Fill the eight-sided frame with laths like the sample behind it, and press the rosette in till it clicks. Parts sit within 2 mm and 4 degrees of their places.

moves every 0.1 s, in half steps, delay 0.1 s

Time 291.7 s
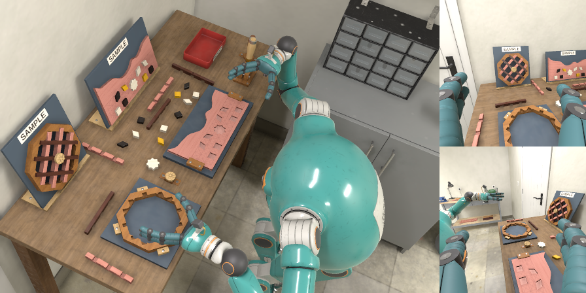C553 R561791535441506419419501559126t500425646i512574647m488574647e615859595 L498799412419507558558505581126t500575645i512426647m488426647e588832330

hold
R500494500e511492503 L500494500e495506504
R502480499501500502500e527472506 L502478499501500502500e486508508
R504464499e538454507 L504460499e483500512
R506450498501500502500e535440506 L503448497501500502500e481486512
R506440498e531432507 L504438499e480472510
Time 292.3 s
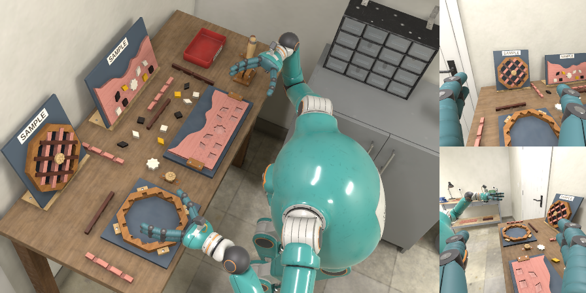C553 R562783535441506419419500559126t500425646i512574647m488574647e621849597 L499790412419506558558506581126t500575645i512426647m488426647e584832332

R504446499501500502500e528438502 L504444499e486468508
R502454499e524446497 L502452499500500500500e496466507
R501456502e524450495 L502456499e500466506
R501456502e524448497 L499456498e500464506
R498464501e526450496 L498464499e500466508
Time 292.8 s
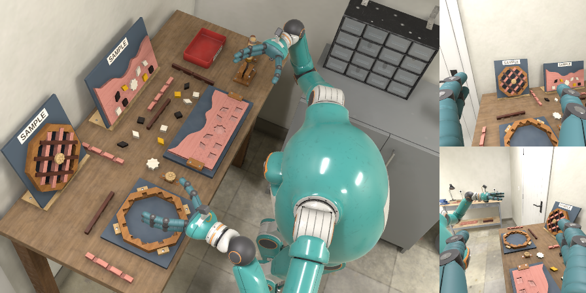C553 R563769535442505419419498559126t500425646i512574647m488574647e628833597 L499776412419505558558506581126t500575645i512426647m488426647e582822335

R494478500499500496500e529460491 L494480502499498498500e505474509
R490494501e526474490 L492500502499498496500e507486508
R492504502499500496500 L492510502499500496500e504498505
L494510500499500496500e498502501
R500500500 L499498498
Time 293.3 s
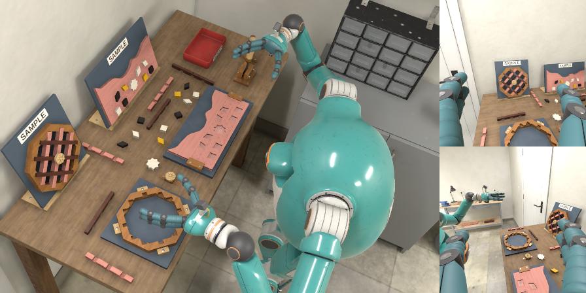C553 R561767535442506419419502558126t500425646i512574647m488574647e633827595 L498775412419508558558505581126t500575645i512426647m488426647e583819336

hold
hold
E490501
E465504
E434508
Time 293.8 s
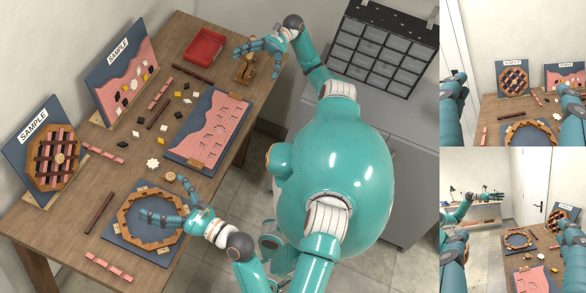C553 R561767535442506419419501558126t500425646i512574647m488574647e632827595 L498775412418507557558505581126t500575645i512426647m488426647e583819336

E411511
E409511
E430508
hold
hold
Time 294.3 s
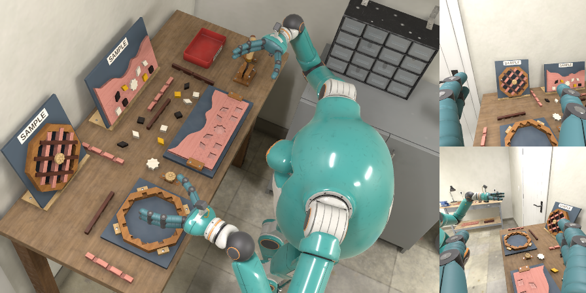C553 R561767535442506419419501558126t500425646i512574647m488574647e632827595 L498774412419507557558505581126t500575645i512426647m488426647e583819336

hold
hold
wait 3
E507501
E527501
E557503
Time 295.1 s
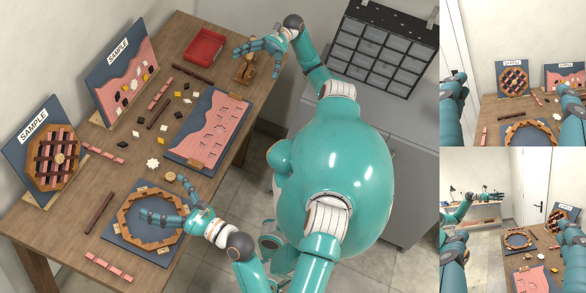C553 R561767535442506419419501558126t500425646i512574647m488574647e632827595 L498774412418507557558505581126t500575645i512426647m488426647e583819336

E590504
E619505
E640505
E649506
E648506
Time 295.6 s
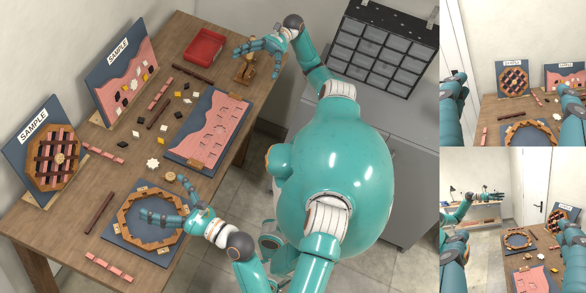C553 R561767535442506419419501558126t500425646i512574647m488574647e632827595 L498774412418507557558505581126t500575645i512426647m488426647e583819336

E635505
E612504
E580503
hold
hold
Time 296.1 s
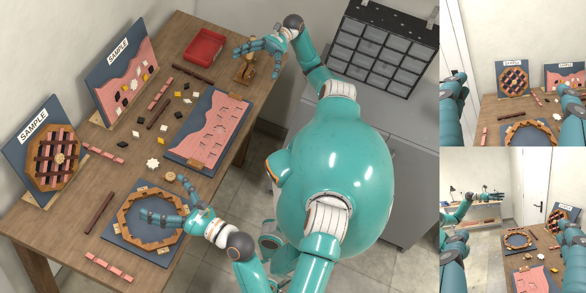C553 R561767535442506419419501558126t500425646i512574647m488574647e632827595 L498774412418507557558505581126t500575645i512426647m488426647e583819336

hold
hold
hold
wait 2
L492514498497500494500t500494500i500506500m500506500
L482530495493498487500t500488500i500512500m500512500
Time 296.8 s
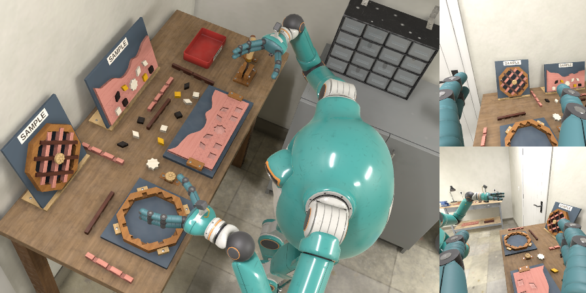C553 R561767535442506419419501558126t500425646i512574647m488574647e632827595 L498775412419508557558505581126t500575645i512426647m488426647e582818336

L472546492488496480500t500489500i500512500m500512500
L464558490485494474500t500490500i500511500m500511500
L460564490482494470500t500493500i500511500m500511500
L458568489483494468500t500494500i500511500m500511500
L458570489483494468500t500495500i500511500m500511500
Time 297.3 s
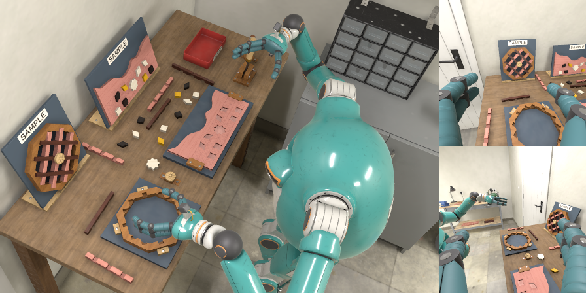C553 R561767535442506419419501558126t500425646i512574647m488574647e632827595 L489790410421533552556503583097t500559646i512445647m488445647e578808334

L456570488483496468500t500494500i500511500m500511500
L456568488483496468500t500493500i500511500m500511500
L456570488481494467500t500491500i500511500m500511500e450470517
L456570490481494467500t500491500i500512500m500512500e443484526
L456570490483494468500t500491500i500512500m500512500e442494533
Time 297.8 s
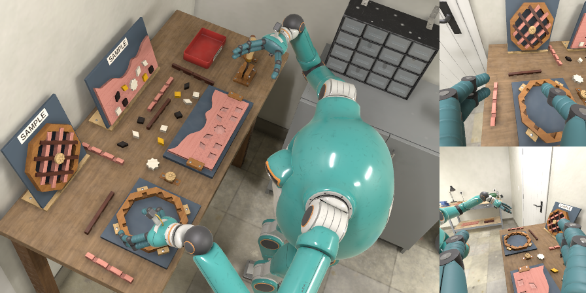C553 R561767535442506419419501558126t500425646i512574647m488574647e632827596 L476812406436566539552500585067t500547646i512463647m488463647e566799337

L456568488483494468500t500491500i500512500m500512500e441504539
L456574488483494468500t500491500i500506500m500506500
L453580491482494470500t500489500i500506500m500506500
L451584490484494471500t500488500
L454584489487496477500t500497499i500502499m500502499
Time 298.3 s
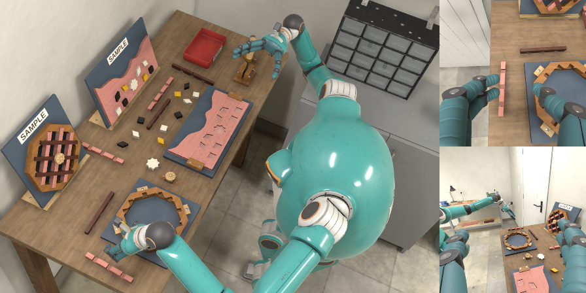C553 R561767535442506419419501559126t500425646i512574647m488574647e633827595 L464834403457587524548499588039t500532646i512475647m488475647e550802350

L460580490491496484500t500496499i500505499m500505499
L471564491t500495500i500501500m500501500
L480542494498500499500t500496500i500501500m500501500
L491520495t500494498i500504499m500504499
L498506499t500498500i500499500m500499500
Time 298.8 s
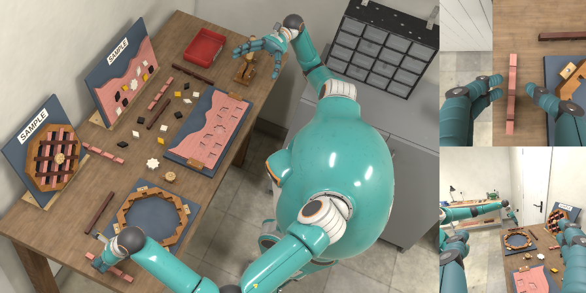C553 R561767535442506419419501558126t500425646i512574647m488574647e633827595 L457849401464591520547500588030t500525645i512479646m488479646e545806357

hold
hold
L495514504497500494500
L492532507495500488500
L493542510494500490500
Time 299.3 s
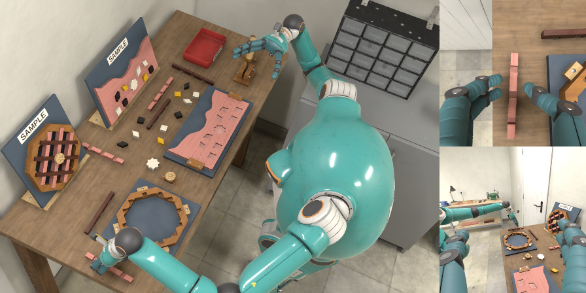C553 R561767535442506419419501558126t500425646i512574647m488574647e633827595 L457852402468593518547500588030t500524646i512477646m488477646e543807360

L494542506495500493500
L496536503
L497528501
L500516500
hold
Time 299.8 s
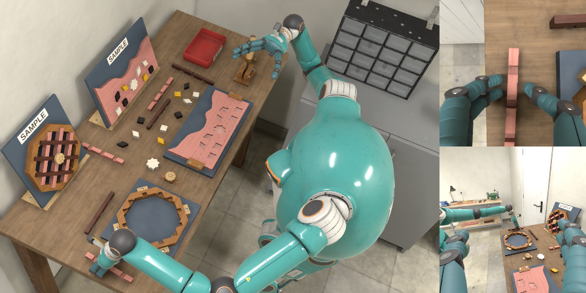C553 R561767535442506419419501558126t500425646i512574647m488574647e633827595 L456861403471594515547500588030t500524646i512477646m488477646e541810363

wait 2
Lt500495500i500504500m500504500
hold
Lt500495500i500505500m500505500
Lt500495500i500504500m500504500
Lt500495500i500504500m500504500
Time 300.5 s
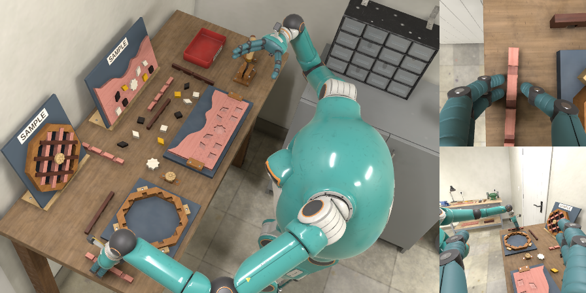C553 R561767535442506419419501558126t500425646i512574647m488574647e633827595 L456861403471594515547500588021t500519646i512481646m488481646e541810363

Lt500495500i500505500m500505500
Lt500495500
Lt500497500i500505500m500505500
Lt500497498i500501499m500501499
L500502500t500494497i500504498m500504498
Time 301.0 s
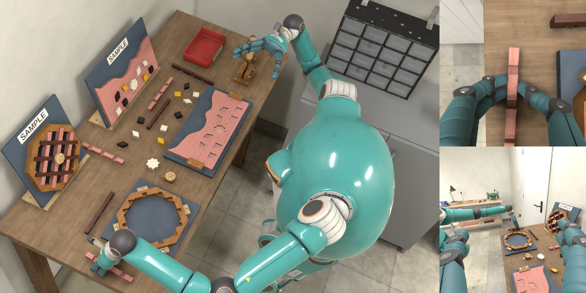C553 R561767535442506419419501558126t500425646i512574647m488574647e633827595 L456861403470594515547500588012t500515646i512486647m488485647e541810363

Lt500491496i500506498m500506498
Li500506498m500506498
L500490500
L500472500i500507498m500506498
L505448507500502500500
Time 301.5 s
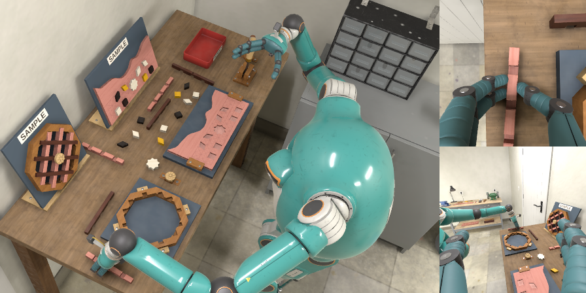C553 R561767535442506419419501558126t500425646i512574647m488574647e633827595 L456858403471594516547500588011t500513645i512486646m488485646e541809363

L515430519500508500500e493478496
L527432539500516500500
L542446561501526498500
L551464575500532500500
L555478579498534499500
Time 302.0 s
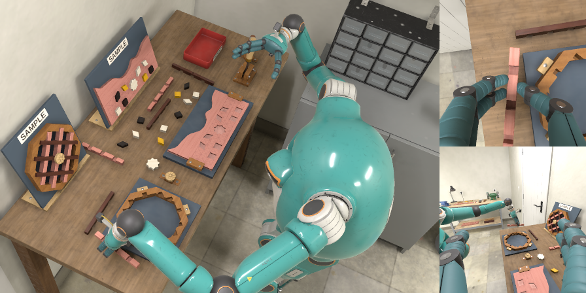C553 R561767535442506419419501558126t500425646i512574647m488574647e632827595 L466843418474594521565501576011t500513645i512486647m488486646e540804362

L556488582499534497500
L555490584501534498500
L555492584502534501500
L555492584500534500500e485514528
L555494584501534498500
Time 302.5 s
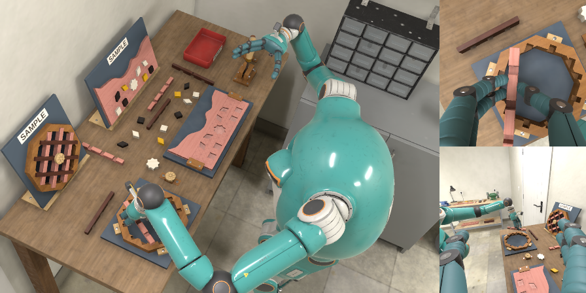C553 R561767535442506419419501558126t500425646i512574647m488574647e632827595 L482840441482594528585500552011t500513645i512486647m488486646e537806367

L555492584501534498500
L554490581500534500500
L552492577500532500500
L543494564501526498500
L528496545501518498500
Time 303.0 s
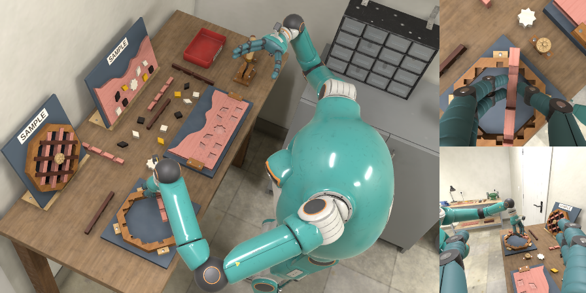C553 R561767535442506419419501558126t500425646i512574647m488574647e632827595 L496838460492594532597500526011t500513645i512486647m488486646e532807377

L516498525500512500500
L508498511
hold
hold
hold
B502502501
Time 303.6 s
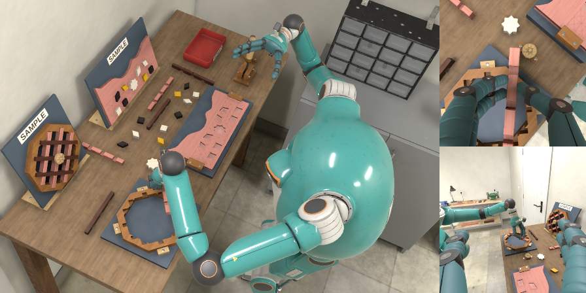C553 R561767535442506419419501558126t500425646i512574647m488574647e632827595 L497838463492594532597500523011t500513645i512486647m488486646e531807380

B507507505
B515514511
B523522517
L493504496 B529528521
B532532523
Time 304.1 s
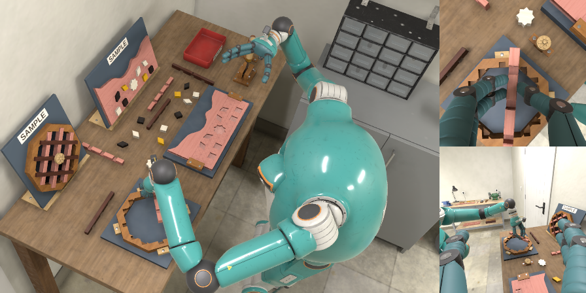C553 R544767523446506416416501554126t500425646i512574647m488574647e616827589 L484838447491594532596500528011t500513645i512486647m488486646e524807369

B533533524
B532532523
B530529522
B526525519
B520519514
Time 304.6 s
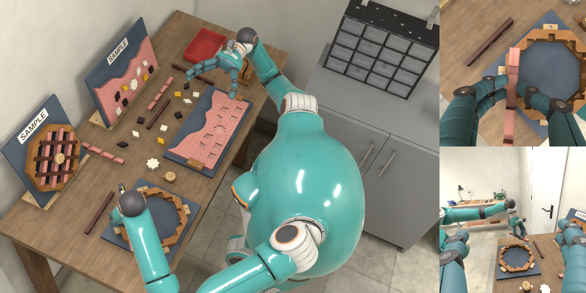C553 R522767505453506412412501547126t500425646i512574647m488574647e585827575 L468838425488594531594500535011t500513645i512486647m488486646e513807347

B512512509
hold
hold
hold
hold
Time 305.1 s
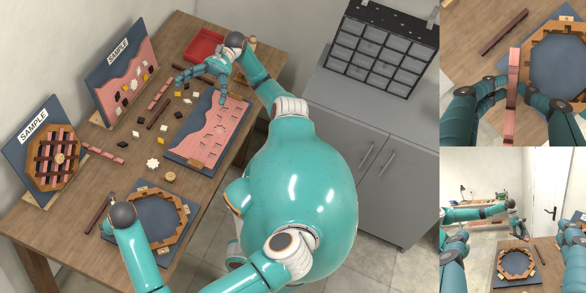C553 R519767502454506411411501546126t500425646i512574647m488574647e580827572 L466837421488594531593500537011t500513645i512486647m488486646e512807343

hold
hold
hold
hold
E492500
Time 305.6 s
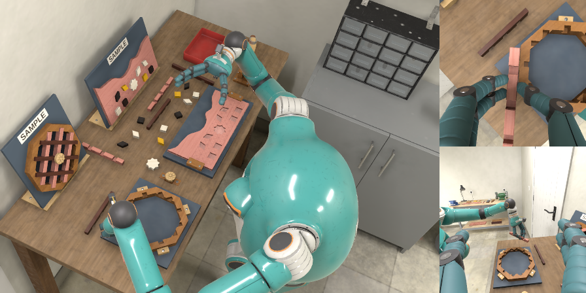C553 R518767502454506411411501546126t500425646i512574647m488574647e580827572 L466838420488594531593500537011t500513645i512486647m488486646e512807343

E471500
E439500
E406500
E378500
E360500
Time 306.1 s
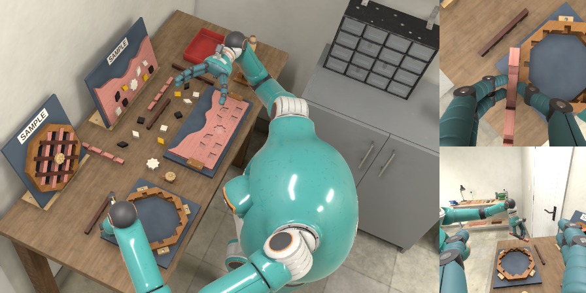C553 R518767502454506411411501546126t500425646i512574647m488574647e580827572 L466838420488594531593500537011t500513645i512486647m488486646e512807343

E353500
E357500
E373500
E400500
Lt500493498i500507497m500507498 E434500
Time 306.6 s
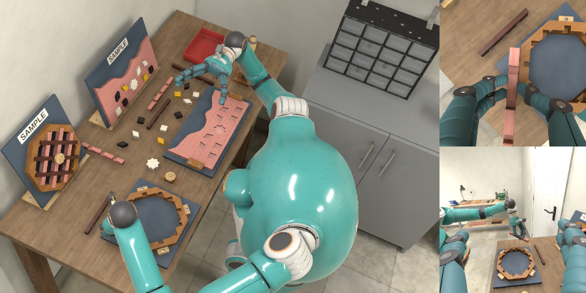C553 R518767502454506411411501546126t500425646i512574647m488574647e580827572 L466838420488594531593500537011t500513645i512486647m488486646e512807343

hold
hold
hold
hold
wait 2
L501500502
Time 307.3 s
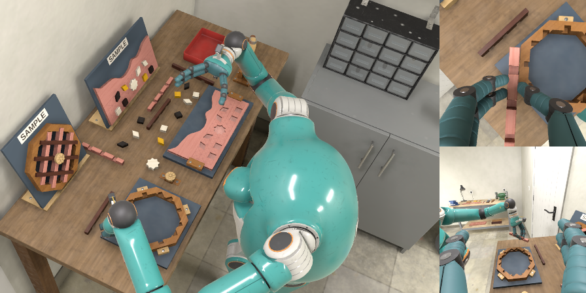C553 R518767502454506411411501546126t500425646i512574647m488574647e580827572 L466838420488594531593500537011t500514646i512486646m488486647e512807343

L508504516
L514510534
L524518553
L531524568
L532530570
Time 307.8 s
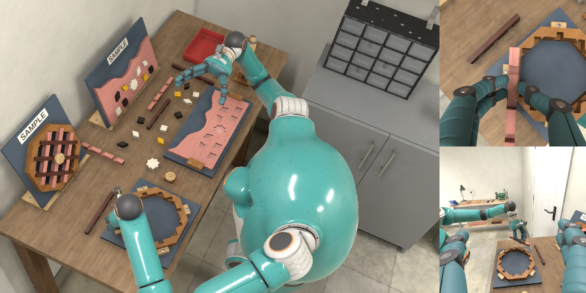C553 R518767502454506411411501546126t500425646i512574647m488574647e580827572 L472842433488594531593500537011t500514646i512486646m488486647e509810350

L529532565
L520530547
L513524528
L506516510
hold
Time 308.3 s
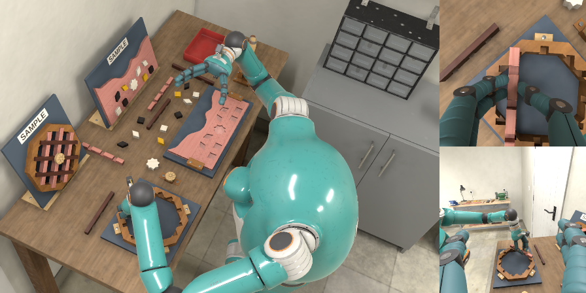C553 R518767502454506411411501546126t500425646i512574647m488574647e580827572 L476848442488594531593500537011t500514646i512486646m488486647e508814357

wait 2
L500502500
L501506502500502500500
L502510503
L502510503497500499500
L502510503497500499500
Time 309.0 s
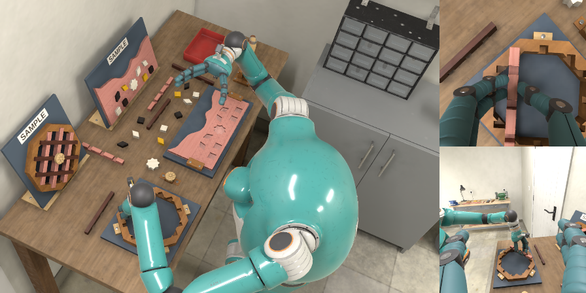C553 R518767502454506411411501546126t500425646i512574647m488574647e580827572 L476850442488595530593500536011t500514646i512486646m488486647e508815357

L501510502
L500512500
L500510500
L500510500
L500510500
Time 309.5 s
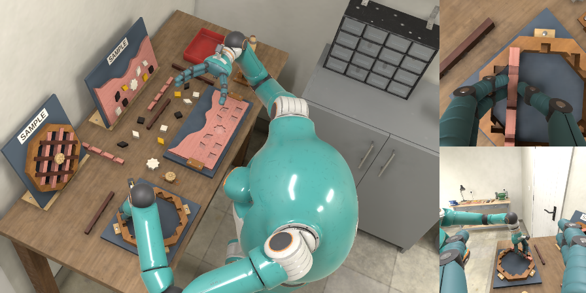C553 R518767502454506411411501546126t500425646i512574647m488574647e580827572 L476853443488595530593500536011t500514646i512487646m488486647e509816357

L500512500
L500512500
L500508500
hold
hold
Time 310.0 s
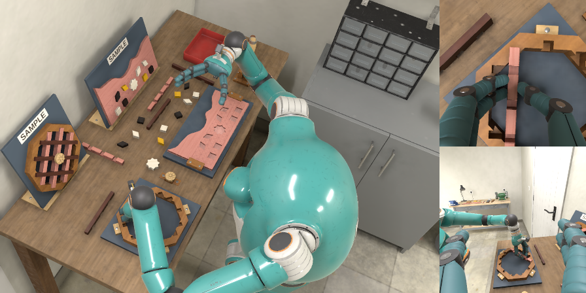C553 R518767502454506411411501546126t500425646i512573647m488573647e580827572 L476855443488595530593500536011t500514646i512487646m488486647e509817357

Rt500504500i500496500m500496500 Lt500494497i500504498m500504498
Rt500512500i500488500m500488500 Lt500498499i500501499m500502499
Lt500501500i500499500m500499500
Rt500510499i500490499m500490499 Lt500502500i500498500m500498500
Rt500507499i500489499m500489499 Lt500503500i500497500m500497500
Rt500506500i500489500m500489500 Lt500504500i500496500m500496500
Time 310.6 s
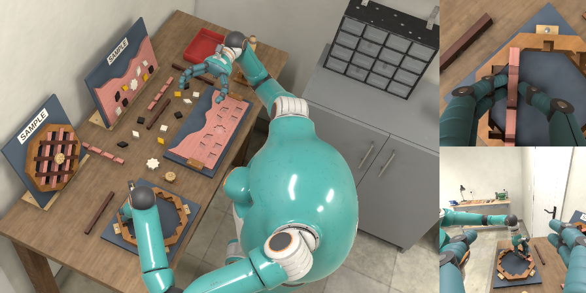C553 R518767502454506411411501546100t500440645i512557647m488557647e580827572 L476855443488595530593500536016t500517646i512484646m488484647e509817357

Rt500506500i500488500m500488500 Lt500508500i500493500m500493500
Rt500506500i500487500m500487500
Rt500508500i500488500m500488500
Rt500508500i500488500m500488500
Rt500509500i500488500m500488500
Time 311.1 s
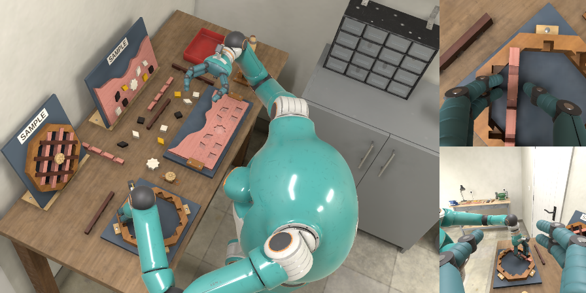C553 R518767502454506411411501546072t500450646i512539647m488539647e580827572 L476855443488595530593500536030t500524646i512478646m488478646e509817357

Rt500509500i500488500m500488500
Rt500509500i500488500m500488500
Rt500511500i500495500m500495500
Rt500512500i500495500m500495500
Rt500512500i500497500m500497500
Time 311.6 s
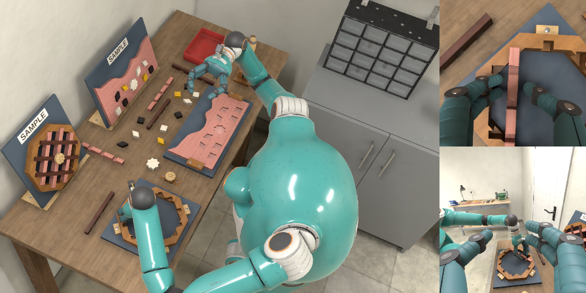C553 R518767502454506411411501546043t500466646i512526647m488526647e580827572 L476855443488595530593500536030t500525646i512477646m488478646e509817357

Rt500502500i500499500m500499500
Rt500503499i500495499m500495499
Rt500504500i500499500m500499500
hold
Rt500504500
Ri500498500m500498500
